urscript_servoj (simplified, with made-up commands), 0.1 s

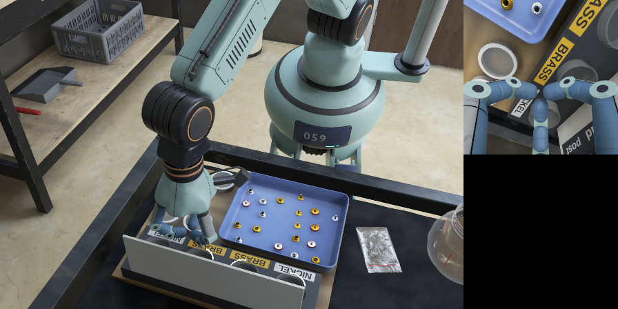R joints 24 32 81 7 55 -20, 514 -233 60, 1 0 -100, 99 -14 1, 10, tips 0 -13 132, 11 6 131, -11 6 132. Torso joints 105. Base. Camera 982 -84 668, -74 -12 -66, -16 99 0
servoj([0.4263, 0.5590, 1.4131, 0.1137, 0.9663, -0.3429])
rq_move(238)
set_thumb([0.000, -0.013, 0.132])
set_index([0.011, 0.006, 0.131])
set_middle([-0.011, 0.006, 0.132])
set_torso([0.105])
set_base([0.000, 0.000, 0.0000])

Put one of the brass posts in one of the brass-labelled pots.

servoj([0.3501, 0.4476, 1.6150, 0.1007, 0.8688, -0.1531])
rq_move(235)
set_index([0.011, 0.006, 0.132])
set_middle([-0.012, 0.007, 0.132])
